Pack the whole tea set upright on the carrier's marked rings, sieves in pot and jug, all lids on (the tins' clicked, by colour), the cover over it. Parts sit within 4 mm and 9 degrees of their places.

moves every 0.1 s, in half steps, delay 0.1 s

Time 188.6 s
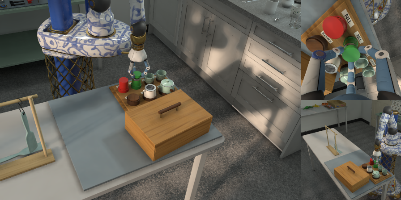C540 R494714558500600500558500582042t500472646i526515646m475515646e480573579

hold
R499506498501500502500
R499512496
R499516496
R497516499
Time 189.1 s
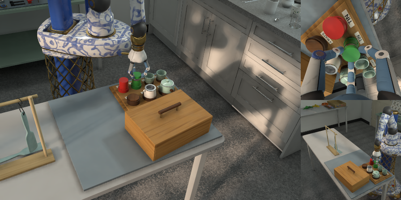C540 R494715557499600500558501582042t500472646i526515646m475515646e481574578

R498510501
R501504502
hold
hold
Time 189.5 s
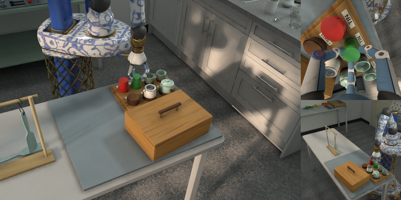C540 R494717557499600500558501582042t500472646i526515646m475515646e482576576

R500502500t500512496i485491494m513491494
R500504500t500523490i472484484m527483485
R499512498t500534481i460477470m539476471
R499518498t500535480i459476469m540476470
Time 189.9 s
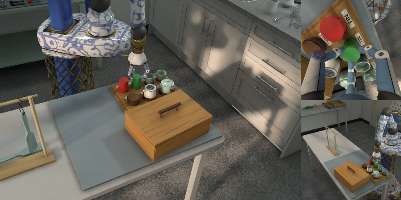C540 R494718557499600500558501582041t500472646i525515646m475514646e482576576

R500520500i460476470m540477470
R500522500i461476471
hold
R500516500
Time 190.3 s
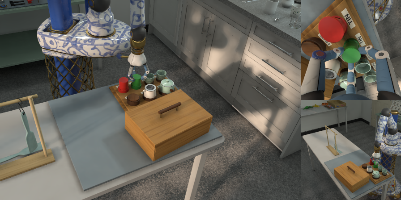C540 R494719557499600500557501582039t500473645i525516645m476514645e483577574

R500506500
R500496500
R500496500
hold
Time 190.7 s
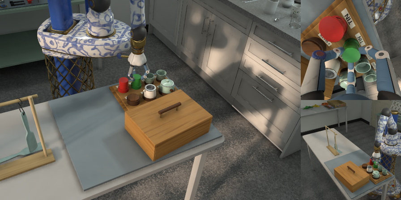C540 R494719557499600500558501582040t500473645i525516645m476514645e483577575

R500498500
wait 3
R500500500t500518492i477486489m523487489
R500502500t500499500i499500500m501500500
Ri501500500m499500500
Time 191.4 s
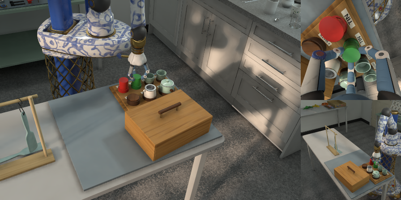C540 R494719557499600500558501582041t500473645i525516646m475514646e483577575

Rt500499500i501501500m499500500
Rt500499500m499501500
Rt500498500i501501500m499501500
R500498500t500498500i502501500m498502500
R500494500m499501500
R500482500t500498500m499501500
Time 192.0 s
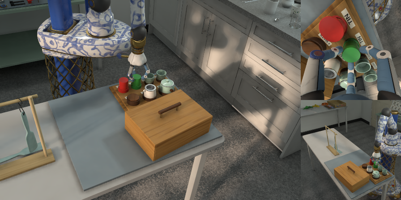C540 R494719557499600500558501582048t500469646i528518646m472516646e483577575

R500470500t500497500i501500500m498501500
R501464502i501500501
R500466500t500498501i502500501m498501501e486478533
R498478501
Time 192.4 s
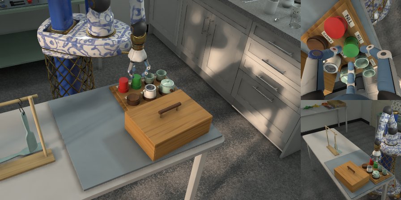C540 R494712557499600500558501582053t500466646i530518646m470517646e480573579

hold
hold
hold
R509486484500506500500t500506500i495497500m505497500
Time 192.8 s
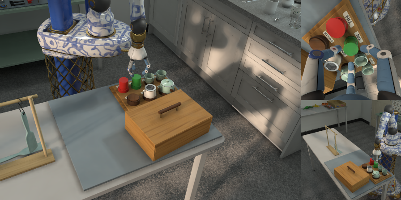C540 R494711557499600500558501582054t500465647i531518647m469518647e479571582

R519474465500516500500
R534468436500536500500t500501500i499499500m501499500
R545470413500556500500t500509497i489493496m511493496
R551472405500568500500t500501500i499499500m501499500
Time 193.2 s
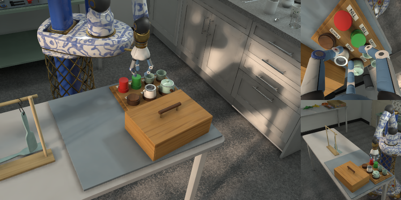C540 R499705547499600500572501570046t500469647i527515647m473516647e479571583

R551476407500574500500
R550480409498576501500
R547484413498576501500
R544486416497576499500e546544481
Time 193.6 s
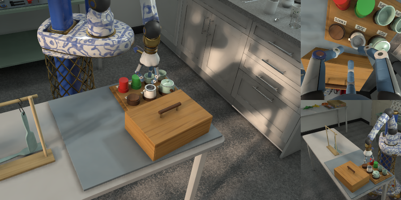C540 R511700526498600501599501516042t500471647i525514647m475515647e489579578

R544486416497576499500e546548479
R546486415497576499500e541554472
R547488413499574498500e536560465
R549488406499576498500
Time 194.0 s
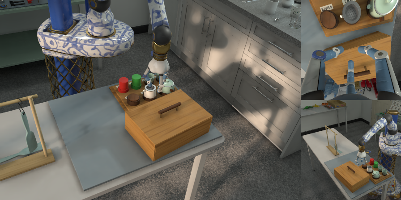C540 R519698510499600500595501468042t500471647i525514647m474515647e496587575

R551490401497576499500
R549492401497568499500
R548494408497556499500
R533500433497534499500
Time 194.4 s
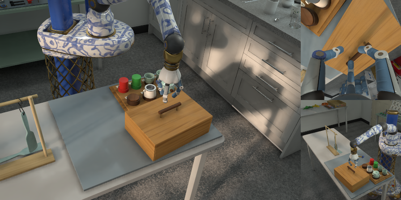C540 R530696490499600501567501425042t500471647i525514647m474515647e502605564

R520506461497516497500
R508504482499506496500
hold
hold
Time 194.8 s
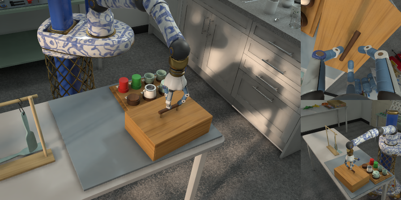C540 R534697482500600500557500418042t500471647i525514647m474515647e501616555

hold
hold
R499518498
R497536499
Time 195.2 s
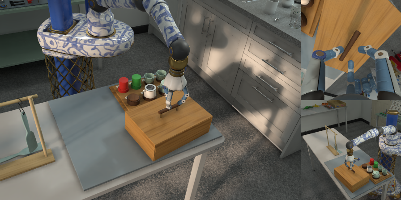C540 R534698482500600500558500418042t500471647i525514647m474515647e501617555

R498542501
R498536501
R500522500498500501500
hold
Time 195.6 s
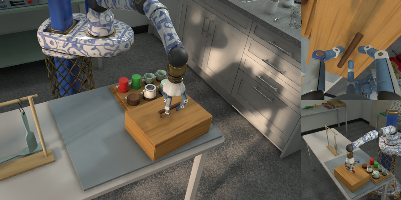C540 R534705482500600500558500418042t500471647i525514647m474515647e501619554

hold
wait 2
Rt500503500i497499500m503499500
Rt500505500i495498500m505497500
Rt500505500
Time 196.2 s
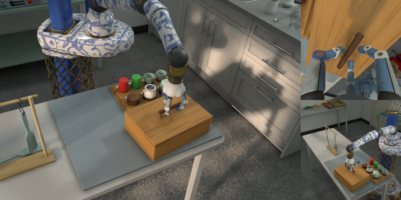C540 R534705482500600499558500418040t500472647i524514647m476514647e502620554

Rt500505500i496497500m505497500
Rt500505500i496497500m505497500
Rt500505500i496497500m505497500
Rt500500499i495497500m505497500
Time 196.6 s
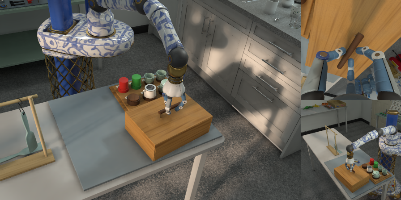C540 R534705482500600499558500418027t500478647i519511647m482511647e502620554

Ri495497500m505497500
Ri495497500m505497500
Ri495497499m505497499
Rt500499500i495497499m506497499
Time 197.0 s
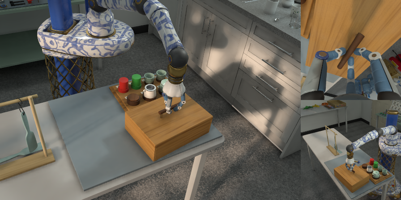C540 R534705482500600499558500418020t500477646i514508647m487508647e502620554

Ri495497499m505497499
Rm505497500
Ri496497500m505496500
Ri496497500m505496499
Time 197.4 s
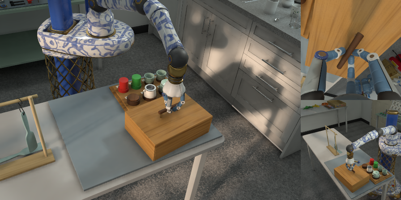C540 R534705482500600499558500418014t500476646i510506647m491506647e502620554

Ri495497500m505496499
Rm502498499
Rt500510496i487492491m514491490
Rt500520491i477486481m525485480
